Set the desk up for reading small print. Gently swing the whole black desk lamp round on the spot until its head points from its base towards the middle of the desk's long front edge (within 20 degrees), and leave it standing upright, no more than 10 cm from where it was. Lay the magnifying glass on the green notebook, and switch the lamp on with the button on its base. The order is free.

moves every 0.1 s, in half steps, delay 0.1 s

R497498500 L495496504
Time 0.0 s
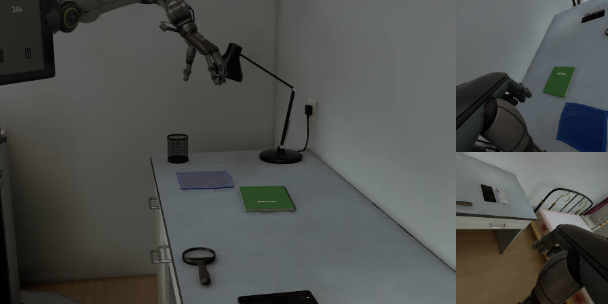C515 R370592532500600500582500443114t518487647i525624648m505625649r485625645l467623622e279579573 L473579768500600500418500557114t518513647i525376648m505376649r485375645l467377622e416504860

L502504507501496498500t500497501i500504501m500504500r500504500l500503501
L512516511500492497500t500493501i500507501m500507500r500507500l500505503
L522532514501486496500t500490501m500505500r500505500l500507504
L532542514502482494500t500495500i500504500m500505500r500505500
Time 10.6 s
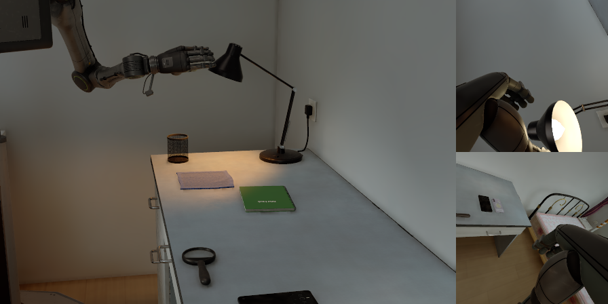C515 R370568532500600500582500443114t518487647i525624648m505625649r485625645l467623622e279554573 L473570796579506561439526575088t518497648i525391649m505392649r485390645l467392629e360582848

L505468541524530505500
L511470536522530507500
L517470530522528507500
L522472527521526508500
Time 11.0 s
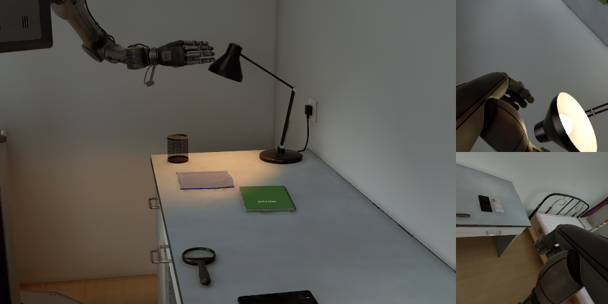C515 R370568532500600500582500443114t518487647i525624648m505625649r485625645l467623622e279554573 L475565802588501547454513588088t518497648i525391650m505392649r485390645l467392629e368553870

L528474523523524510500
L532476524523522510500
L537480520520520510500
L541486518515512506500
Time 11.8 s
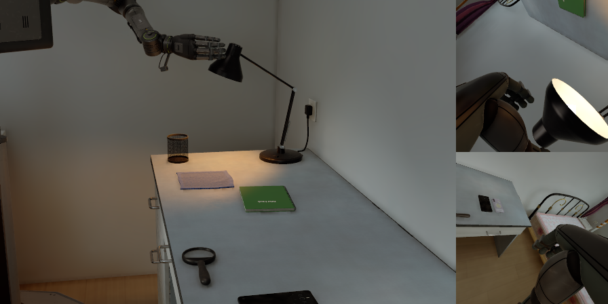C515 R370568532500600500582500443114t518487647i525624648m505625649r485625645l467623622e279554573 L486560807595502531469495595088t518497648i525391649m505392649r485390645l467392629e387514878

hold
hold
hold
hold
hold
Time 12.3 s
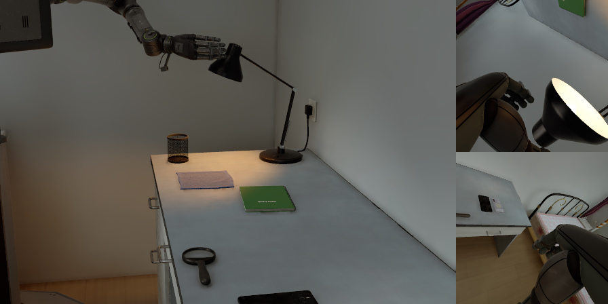C515 R370568532500600500582500443114t518487647i525624648m505625649r485625645l467623622e279554573 L486560807595501531469495595088t518497648i525391649m505392649r485390645l467392629e386515878

hold
L494498501
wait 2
L497498500
hold
L499498502t500499500m500501500r500501500l500501500
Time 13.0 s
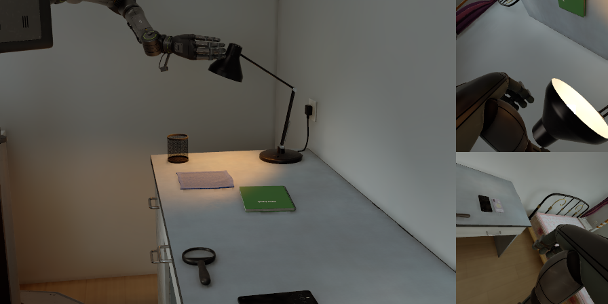C515 R370568532500600500582500443114t518487647i525624648m505625649r485625645l467623622e279554573 L486560807595501531469495595088t518497648i525391649m505392649r485390645l467392629e386515878

L511498506t500496500i500503500m500505500r500505500l500505501
L526498509t500495500i500504500r500505500l500504500
L542500514t500495500m500505500r500505500l499500499
L551500518t500496500i500504500m500505500r500505500l499497498
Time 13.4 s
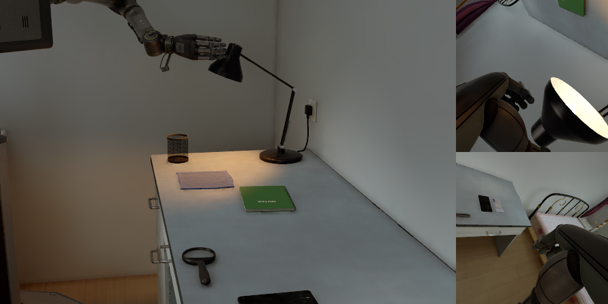C515 R370568532500600500582500443114t518487647i525624648m505625649r485625645l467623622e279554573 L489560808595501531469495595080t518493648i525394649m505396649r485395645l469401632e388515877

L553500519t500496500i500504500m500505500r500505500l499496498
L548498519t500496500i500504500m500505500r500505500l499494498
L533498512t500496500i500504500m500505500r500505500l499492498
Lt500496500i500504500m500505500r500505500
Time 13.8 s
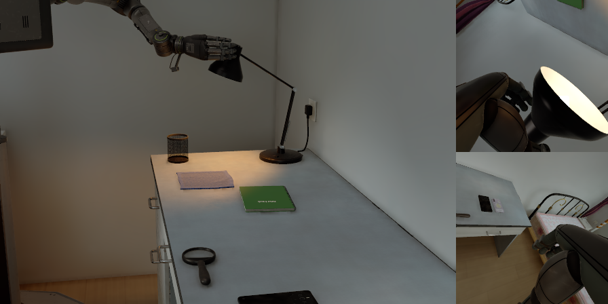C515 R370568532500600500582500443114t518487647i525624648m505625649r485625645l467623622e279554573 L498561811595501531469495595070t518488648i525399649m505402649r485401645l469400632e391516876

Lt500496500i500504500m500505500r500505500l499494498
Lt500496500i500504500m500505500r500505500
Lt500496500i500505500m500505500r500505500
Lt500496500i500505500m500505500r500505500
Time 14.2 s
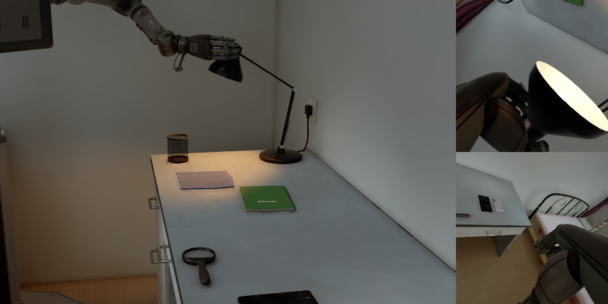C515 R370568532500600500582500443114t518487647i525624648m505625649r485625645l467623622e279554573 L499561811595501531469495595060t518484648i525404649m505408649r485407645l468396631e391516876

Lt500496500i500505500m500500499r500505500
Lt500496500i500505500m500499500r500505500
Lt500496500i500506500r500505500
Lt500501500i500502500r500505500
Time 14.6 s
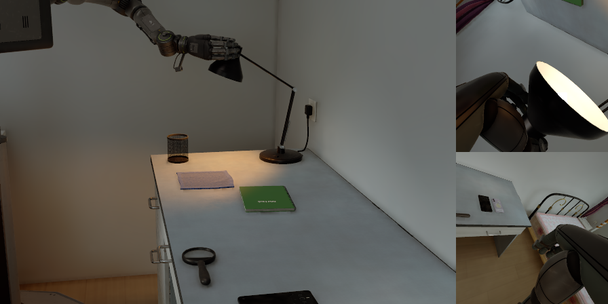C515 R370568532500600500582500443114t518487647i525624648m505625649r485625645l467623622e279554573 L499561811595502531469495595053t518480648i525410650m505408649r485413645l468397631e391516876

Lt500491499i500506499m500503499r500501500
Lt501477495i500512497m500507498r500503499l499497499
Lt503465491i500518496m500510498
Lr500505499
Lt503466491i499520496m500510498l499497499
Lm500511498
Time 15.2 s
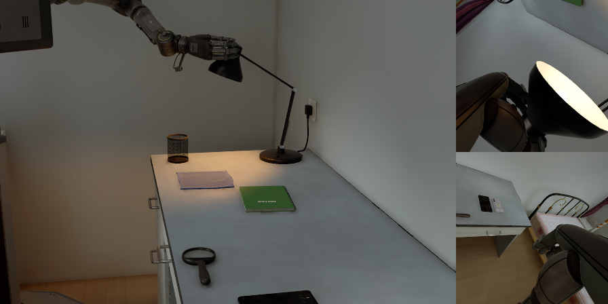C515 R370568532500600500582500443114t518487647i525624648m505625649r485625645l467623622e279554573 L499561811595501531469495595048t518476648i525411649m505410649r485414645l468398631e391516876

L494498501
L488500499500498497500
L485502494501494496500
L486502485501488496500
L494500475500480497500
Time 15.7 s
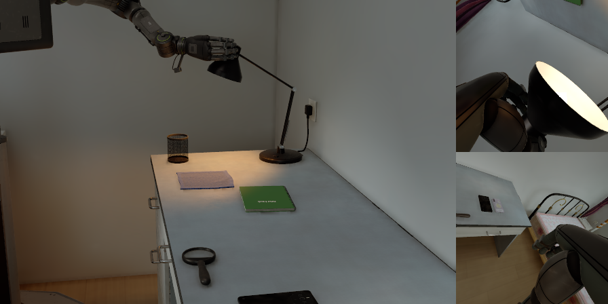C515 R370568532500600500582500443114t518487647i525624648m505625649r485625645l467623622e279554573 L498561810594499534466495594048t518477648i525412649m504410649r485415645l468398631e389522876

L501498468498476499500
L506498465498472499500
L509498464500472500500
L511498466500470500500
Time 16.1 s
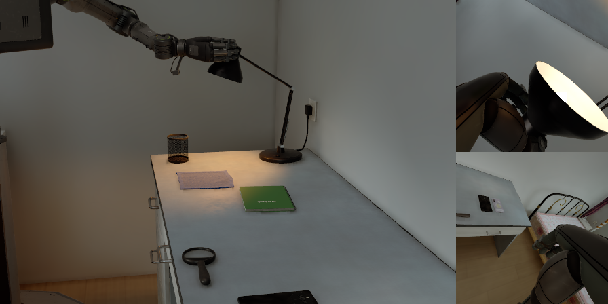C515 R370568532500600500582500443114t518487647i525624648m505625649r485625645l467623622e279554573 L499562805588499548452495588048t518477648i525412649m504411649r485415645l468398631e389542869

L511498468500470500500
L511498468500470500500
L514498468497470500500
L516498469497470500500
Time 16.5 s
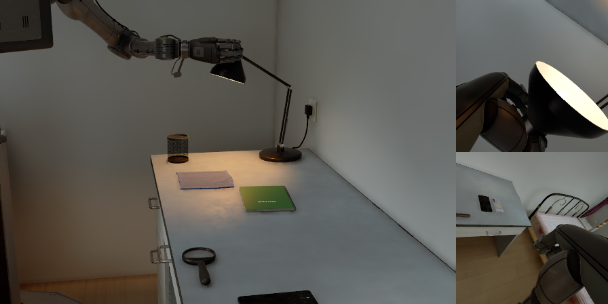C515 R370568532500600500582500443114t518487647i525624648m505625649r485625645l467623622e279554573 L501562800579499562438495579048t519477648i525412649m504411649r485416645l468398631e392562855

L520496470497470500500
L524496471500470500500
L533494470499470502500
L540494470499470502500t501465490m501509498
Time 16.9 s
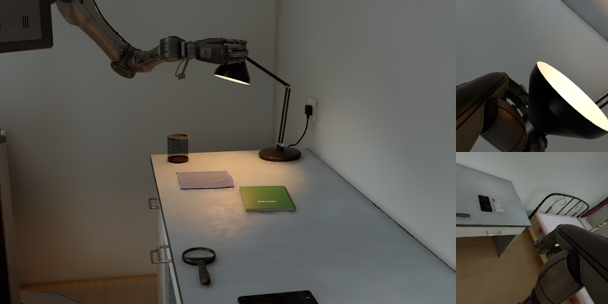C515 R370568532500600500582500443114t518487647i525624648m505625649r485625645l467623622e279554573 L505562795568500574426495567048t519477648i525412649m504411649r485416644l468398631e399576838

L544494468497470500500
L546494465497470500500
L549494461497468500500
L549496461498468499500
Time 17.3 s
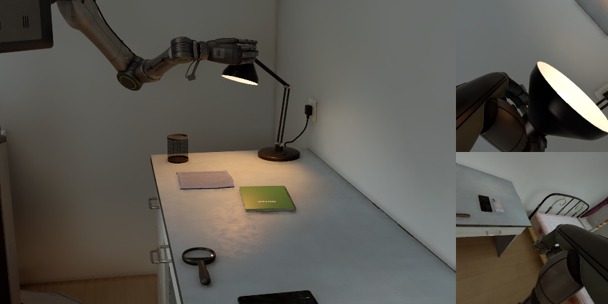C515 R370568532500600500582500443114t518487647i525624648m505625649r485625645l467623622e279554573 L513561790554501584416494554048t518477648i525412649m505411649r485415645l468397631e409583818

L551496461498470499500
L552498464500472500500
L553498472500474500500
L548498479500476500500
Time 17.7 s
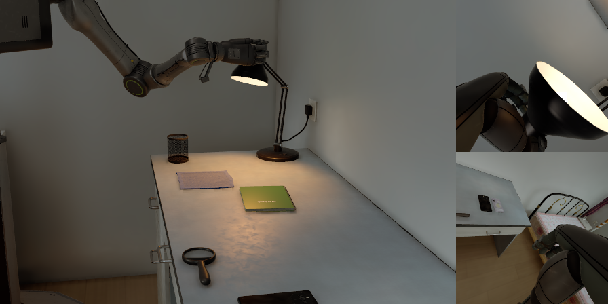C515 R370568532500600500582500443114t518487647i525624648m505625649r485625645l467623622e278554573 L521561783538501592408494538048t518477648i525412649m505411649r485415645l468397631e418584797

L540498487498482499500
R498496506 L528498496500486497500
L516498502
hold
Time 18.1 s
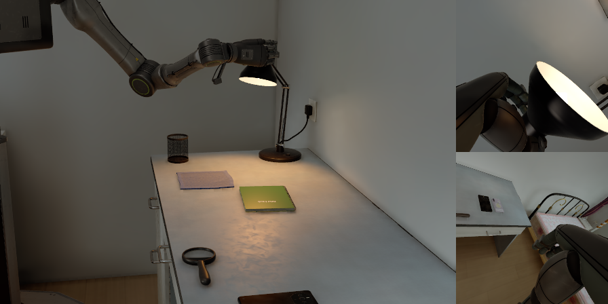C515 R370568532500600500582500443114t518487647i525624648m505625649r485625645l467623622e278554573 L526561780530501596405494530048t518477648i525412649m505411649r485415645l468397631e424582788

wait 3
L498498509t502470492i499516496m500508498l500498499
L497498508t500487498i500507499m500503499r500502500l500499500
Lt500501500i500499500m500499500r500499500l500499500
L496498505
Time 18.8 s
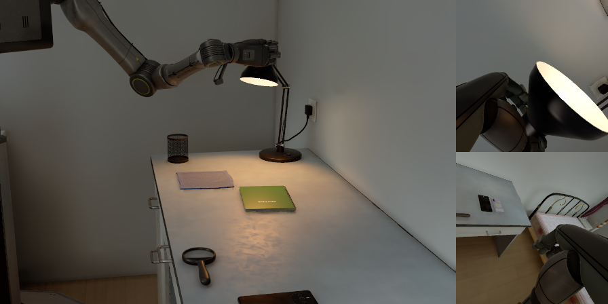C515 R370568532500600500582500443114t518487647i525624648m505625649r485625645l467623622e278554573 L526561780530501596405494530050t518478648i525411649m505410649r485415645l468398631e424582787

L496498502r500499500l500498499
L495498496t500501500i500499500m500499500r500499500
L492498481t500502500i500498500m500498500r500498500l500497499
L486498462t500506500i500495500m500494500r500493500l500496499
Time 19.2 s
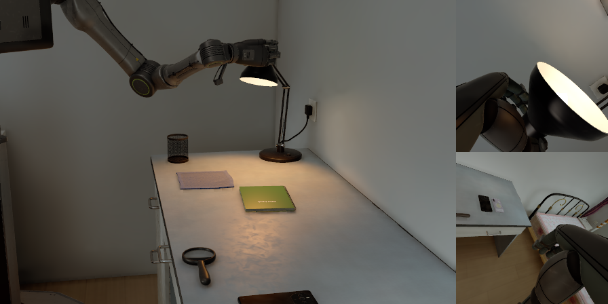C515 R370568532500600500582500443114t518487647i525624648m505625649r485625645l467623622e278554573 L526561779529501596404495529054t518480648i525409649m505408649r485413645l468395630e423582786

R499498502 L479496432496500502500t500508500i500492500m500492500r500489500l500492497
L473496405493500502500t500509500i500490500m500490500r500487500l499488495
L472494384485502506500t500509500i500490500m500490500r500488500l499488495
L472494374477502510500t500510500i500490500m500489500r500489500l499490495
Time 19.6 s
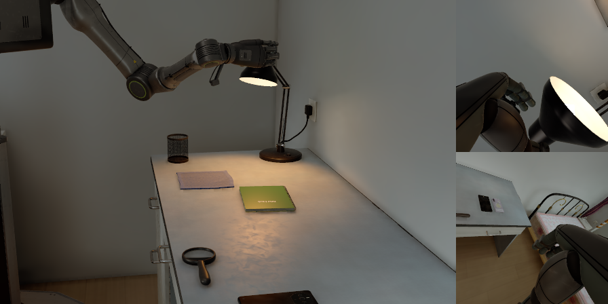C515 R370568532500600500582500443114t518487647i525624648m505625649r485625645l467623622e278554573 L522561765530505595405495530075t518490648i525398649m505397649r485399645l467383625e422584772

L472492370470504513500t500510500i500490500m500489500r500489500
R498496503 L472492370468504513500t500511500i500490500m500489500r500489500l500497498
L474492371466504515500t500511500i500489500m500489500r500489500l500499500
L474492371466504515500t500508500r500492500
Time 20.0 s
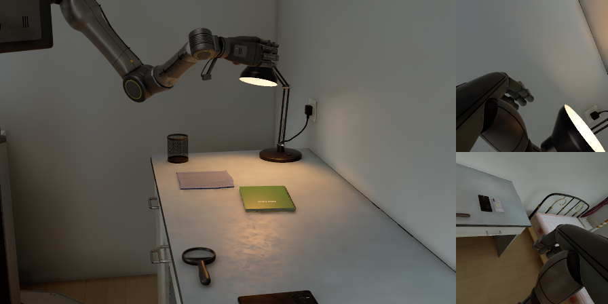C515 R370568532500600500582500443114t518487647i525624648m505625649r485625645l467623622e278554573 L518561742531524592406493533103t518504648i525384650m505382649r485384645l466377622e423580753

L474490371466506515500m500497500
L474490371466506515500m500501500
L473490372468506516500l500499500
L473490372468506516500
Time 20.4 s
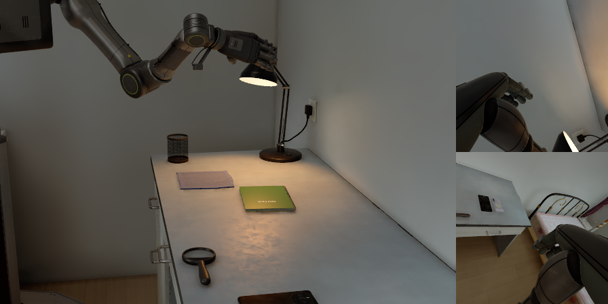C515 R370568532500600500582500443114t518487647i525624648m505625649r485625645l467623622e278554573 L513560718530544585408491538110t518508648i525381650m505380649r485380645l466377622e424573737

L472490374468506516500
L472488374466506515500
L470488376466506515500
L469488374466506515500
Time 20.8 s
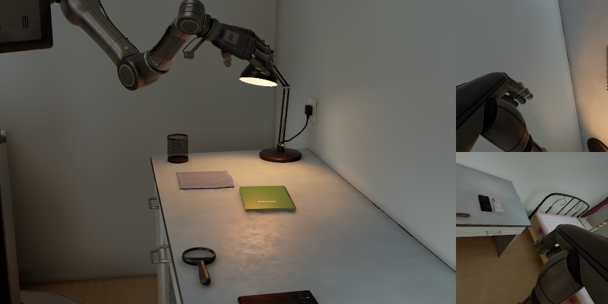C515 R370568532500600500582500443114t518487647i525624648m505625649r485625645l467623622e278554573 L509560695528561574410490543110t518508648i525381650m505380649r485380645l467378623e424564724

L468488376468506516500
L468488376468508516500
L468488376468508516500
L466488378466506515500
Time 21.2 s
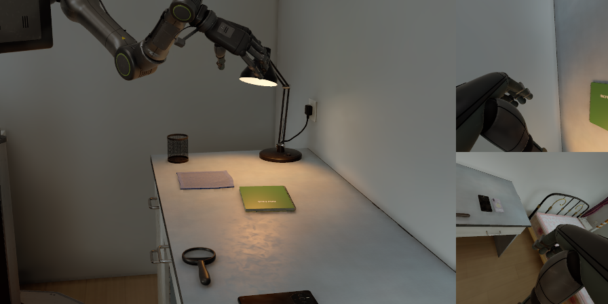C515 R370568532500600500582500443114t518487647i525624648m505625649r485625645l467623622e278554573 L503559673524576560413490548110t518508648i525381650m505380649r485380645l467378623e424555713

L466488378466506515500
L466488378466506515500
L464488378466508515500l500499499
L464486378466508515500
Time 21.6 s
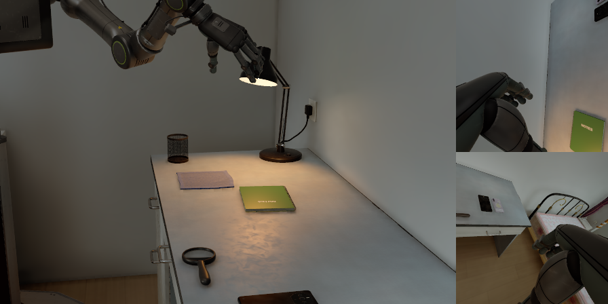C515 R370568532500600500582500443114t518487647i525624648m505625649r485625645l467623622e278554573 L497558650518588544415491552110t518508648i525381650m505380649r485380645l467379623e424545704

L462486380466506515500l500499500
L462486380465506516500l499499499
L461488381465506516500l499499500
L460488383465506516500l500501501
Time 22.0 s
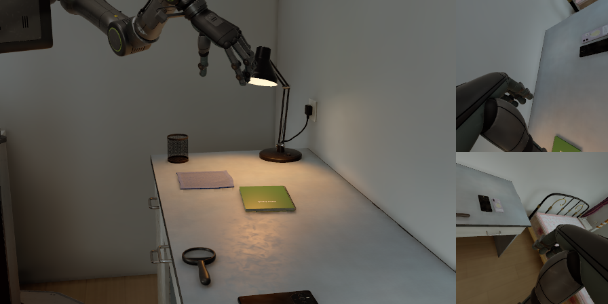C515 R370568532500600500582500443114t518487647i525624648m505625649r485625645l467623622e278554573 L491556628511596527418493557110t518508648i525381650m505380649r485380645l467380624e422534697

L458486382465506516500
L457486383464506515500
L457486388464506515500
L458488396465506514500
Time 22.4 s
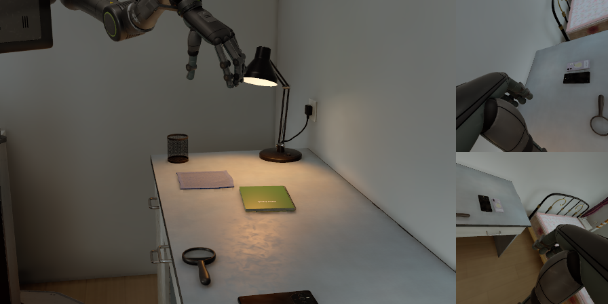C515 R370568532500600500582500443114t518487647i525624648m505625649r485625645l467623622e278554573 L483554606502600508421497561110t518508648i525381650m505380649r485380645l467382625e420523691

L464488418470504510500
L471492441477502508500
L483494470
L493496490
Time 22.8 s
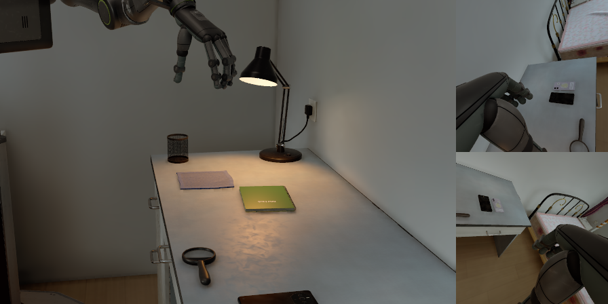C515 R370568532500600500582500443114t518487647i525624648m505625649r485625645l467623622e278554573 L477553593496600494422500562110t518508648i525381650m505380649r485380645l467382625e418516687

hold
L498498506497500500500
hold
hold
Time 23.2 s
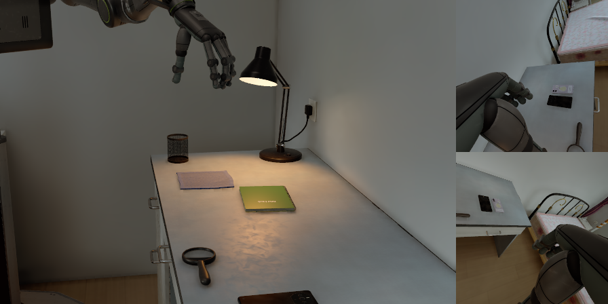C515 R370568532500600500582500443114t518487647i525624648m505625649r485625645l467623622e278554573 L478553592496600493422501562110t518508648i525381650m505380649r485380645l467382625e418515687

R498498503 L497500508
R498504503e509508502 L497504508e500492497
R499510504e509516502 L497510508e500500497
R499518504e509524502 L497518508e498508496
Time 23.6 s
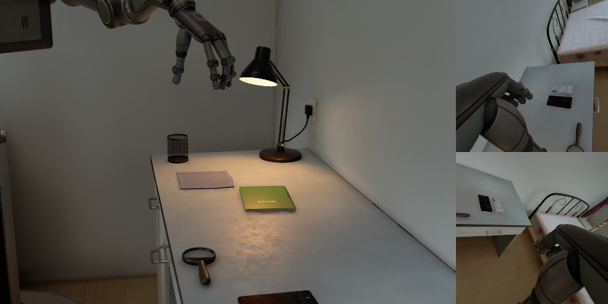C515 R370569532500600500582500443114t518487647i525624648m505625649r485625645l467623622e278555573 L478554592496600492422501562110t518508648i525381650m505380649r485380645l467382625e418517687

R500526503e510532500 L497526508e498514496
R500534503e509540502 L497534508e498520496
R500542503e509548502 L497542508e498528496
R499550504e508554503 L497550508e498534496
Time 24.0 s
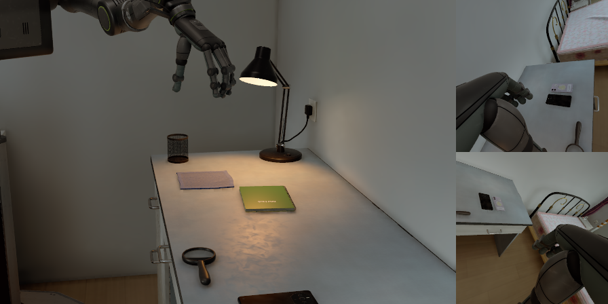C515 R370575532500600500582500443114t518487647i525624648m505625649r485625645l467623622e278561573 L478560592496600492422501562110t518508648i525381650m505380649r485380645l467382625e418523687

R498558503e506558505 L497558508e498540496
R498558503e506558505 L495558506e498540496
R499552504e508556503 L495554506e498536496
R499546504e509552502 L495548506e498534496
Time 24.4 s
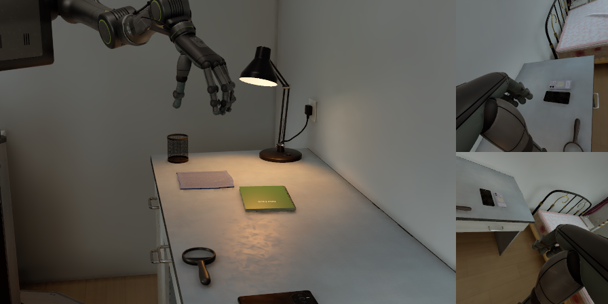C515 R370585532500600500582500443114t518487647i525624648m505625649r485625645l467623622e278571574 L478570592496600492422501562110t518508648i525381650m505380649r485380645l467382625e418532688

R499544504e509552502 L497546508e499532494
R499546504e509552502 L497546508e499534494
R500548503e509554502 L498548506e499534494
R500550503e509556502 L498550506e499536494
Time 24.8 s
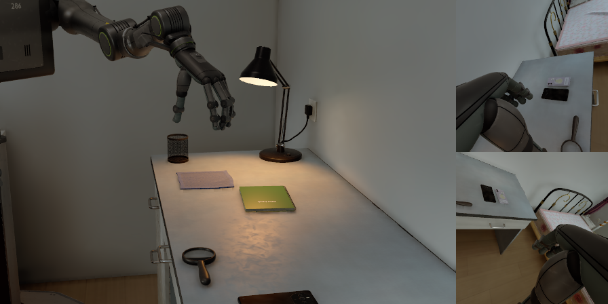C515 R370594532500600500582500443114t518487647i525624648m505625649r485625645l467623622e278579574 L477579592496600492422501562110t518508648i525381650m505380649r485380645l467382625e418541688

R499552502e509556502 L498552506e498538496
R498552503e507556500 L497552508e498540496
R498550503e507556500 L497550508e498540496
R499550504e507556500 L497552508e498540496
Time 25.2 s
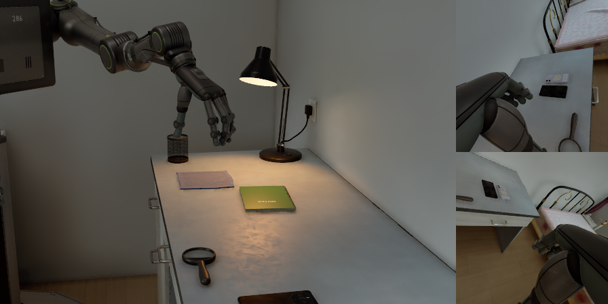C515 R370603532500600500582500443114t518487647i525624648m505625649r485625645l467623622e278589574 L478588592496600492422501562110t518508648i525381650m505380649r485380645l467382625e418550688

R500548503e509556502 L497550508e498538496
R500552503e509556502 L495552506e498538496
R500550503e508556503 L495550506e498538496
R499550504e506554502 L496550505e498538496
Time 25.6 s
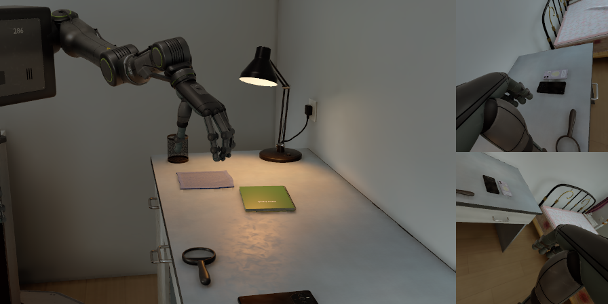C515 R370612532500600500582500443114t518487647i525624648m505625649r485625645l467623622e278598574 L477598592496600492422501562110t518508648i525381650m505380649r485380645l467382625e418559687

R498548503e507554500 L498548506e498536496
R498550503e507556500 L498552506e500538497
R498550503e507556500 L497550508e500540497
R500550503e509556502 L497550508e500540497
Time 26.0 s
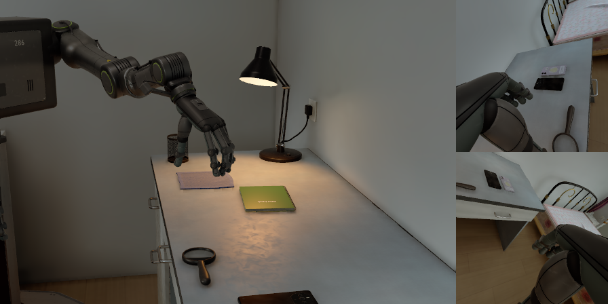C515 R370621532500600500582500443114t518487647i525624648m505625649r485625645l467623622e278607574 L478607592496600492422501562110t518508648i525381650m505380649r485380645l467382625e418568687

R500548503e509554502 L497548508e500538497
R500546503e509552502 L498548506e498536496
R499548504e506554502 L498550506e498538496
R498548503e507554500 L496548505e498538496
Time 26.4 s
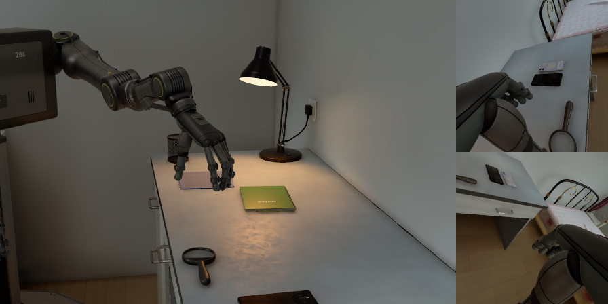C515 R370630532500600500582500443114t518487647i525624648m505625649r485625645l467623622e278616573 L478615592496600492422501562110t518508648i525381650m505380649r485380645l467382625e418577687

R498550503e507556500 L496550505e498540496
R499554502e506558502 L496554505e498544496
R500554503e508560503 L498556506e498544496
R500554503e508558503 L497554508e500544497
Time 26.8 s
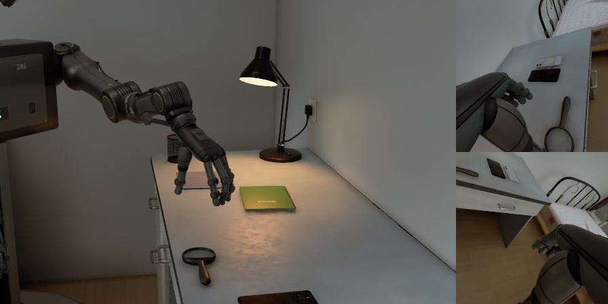C515 R370640532500600500582500443114t518487647i525624648m505625649r485625645l467623622e278625573 L478625592496600492422501562110t518508648i525381650m505380649r485380645l467382625e418586687

R500548503e507554500 L497548508e500540497
R499548502e506554502 L498548506e500538497
R498548503e506554502 L496550505e498538496
R498548503e506554502 L496548505e498538496
